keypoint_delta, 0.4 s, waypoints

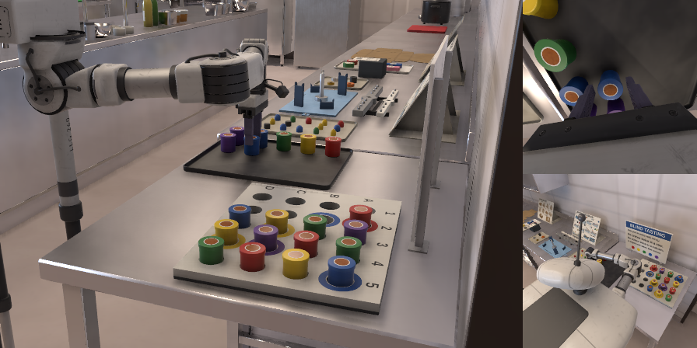R -16 436 1475, -1 100 0, -30 0 -95, 56. Base. Camera 487, 1 34 94, 100 -2 0

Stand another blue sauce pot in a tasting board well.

R500512500488499463512500539 B500500500
